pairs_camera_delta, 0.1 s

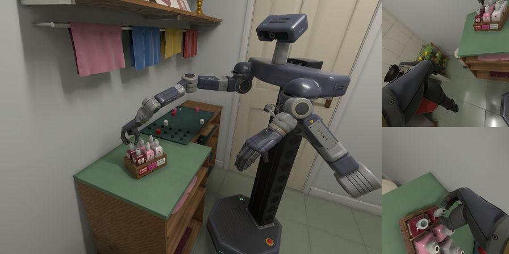R -302 79 967, -4 89 45, -99 -10 13, 26, tips 15 26 124, 24 69 125, 6 67 125, -10 41 60, -21 40 55. L 222 126 689, -4 89 45, 96 -9 26, 96, tips 15 12 123, 21 -106 124, 4 -106 125, -13 -107 122, -28 -104 102. Base. Camera 678, 4 -89 -45

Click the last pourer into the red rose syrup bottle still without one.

R: position x=+0 y=-3 z=-1 grip=-1 thumb thumb_x=+0 thumb_y=+0 thumb_z=+0 index index_x=+0 index_y=-1 index_z=+1 ring ring_x=+0 ring_y=-2 ring_z=+3 little little_x=+1 little_y=-2 little_z=+2 | L: position x=+0 y=+0 z=+0 | base forward=+0 left=+0 turn_left=+0.0
